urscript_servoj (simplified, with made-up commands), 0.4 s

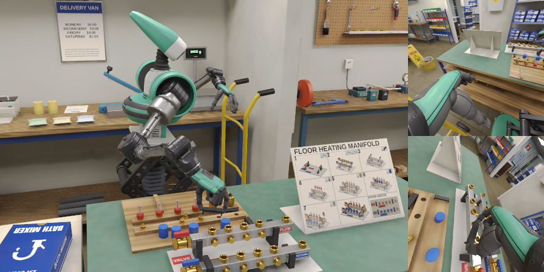R joints -47 28 93 90 77 -81 -38, 32 -725 147, 0 0 -100, 88 -48 0, 37, tips 15 11 124, 15 82 125, 6 45 63, -10 43 56, -22 41 51. L joints 45 45 -33 129 89 -76 27, 336 21 263, -39 -38 -84, -66 75 -3, 96, tips 15 12 123, 21 -106 124, 4 -106 125, -13 -107 122, -28 -104 102. Torso joints 296. Base. Camera -313 -1709 724, 29 90 -31, 95 -30 1
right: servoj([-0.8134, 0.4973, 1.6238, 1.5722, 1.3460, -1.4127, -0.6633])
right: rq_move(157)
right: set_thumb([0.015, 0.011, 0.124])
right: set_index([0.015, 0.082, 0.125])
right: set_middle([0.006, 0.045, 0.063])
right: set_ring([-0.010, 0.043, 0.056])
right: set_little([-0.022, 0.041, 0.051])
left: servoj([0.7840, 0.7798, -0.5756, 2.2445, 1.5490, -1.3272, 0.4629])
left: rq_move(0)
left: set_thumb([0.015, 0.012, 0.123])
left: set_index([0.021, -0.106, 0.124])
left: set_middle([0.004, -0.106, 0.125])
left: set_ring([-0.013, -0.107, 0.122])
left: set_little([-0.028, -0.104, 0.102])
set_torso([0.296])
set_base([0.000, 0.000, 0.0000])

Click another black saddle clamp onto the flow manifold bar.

right: servoj([-0.8086, 0.4083, 1.6091, 1.7253, 0.9426, -1.2994, 0.0191])
right: rq_move(197)
right: set_thumb([0.016, 0.027, 0.122])
right: set_index([0.016, 0.067, 0.123])
right: set_little([-0.021, 0.041, 0.051])
